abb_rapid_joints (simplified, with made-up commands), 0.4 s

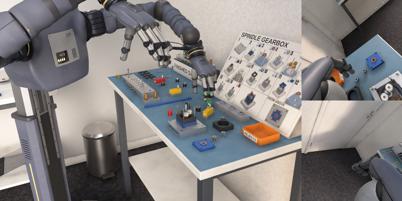R joints 100 43 -67 103 -108 97 -126, 559 -183 384, 0 0 -100, 100 0 0, 96, tips 15 -12 123, 21 106 124, 4 106 125, -13 107 122, -28 104 102. L joints 98 59 -109 107 82 -41 14, 550 219 145, 0 0 -100, -79 61 0, 70, tips 15 -4 125, 24 -89 126, 6 -89 125, -10 -40 66, -22 -39 59. Torso joints 745. Base. Camera 939 -806 575, -47 80 -38, 87 49 -5
T_ROB_R: MoveAbsJ [99.7,43.2,-67.4,102.6,-108.4,97.1,-125.7], v10, fine, tool0;
T_ROB_R: g_MoveTo 96.0;
T_ROB_R: Set_thumb [14.9,-12.0,123.1];
T_ROB_R: Set_index [21.1,105.6,124.2];
T_ROB_R: Set_middle [3.9,106.3,125.3];
T_ROB_R: Set_ring [-12.5,106.7,121.6];
T_ROB_R: Set_little [-28.1,104.4,102.2];
T_ROB_L: MoveAbsJ [98.4,59.4,-108.8,106.7,82.3,-41.3,13.6], v10, fine, tool0;
T_ROB_L: g_MoveTo 69.9;
T_ROB_L: Set_thumb [14.9,-4.2,124.6];
T_ROB_L: Set_index [24.0,-89.1,125.6];
T_ROB_L: Set_middle [6.2,-89.2,125.4];
T_ROB_L: Set_ring [-9.9,-40.1,65.9];
T_ROB_L: Set_little [-21.6,-39.5,59.5];
Set_torso [744.8];
Set_base [0.0,0.0,0.0];

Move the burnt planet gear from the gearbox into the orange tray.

T_ROB_R: MoveAbsJ [99.8,43.1,-67.4,102.4,-108.4,97.2,-125.8], v10, fine, tool0;
T_ROB_L: MoveAbsJ [100.1,61.9,-110.4,118.0,73.3,-43.2,26.0], v150, fine, tool0;
T_ROB_L: g_MoveTo 70.5;
T_ROB_L: Set_thumb [15.0,-4.3,124.6];
T_ROB_L: Set_index [24.0,-89.2,125.6];
T_ROB_L: Set_middle [6.2,-89.7,125.3];
T_ROB_L: Set_little [-21.4,-39.5,59.6];
Set_torso [743.8];
Set_base [0.0,-0.1,0.0];
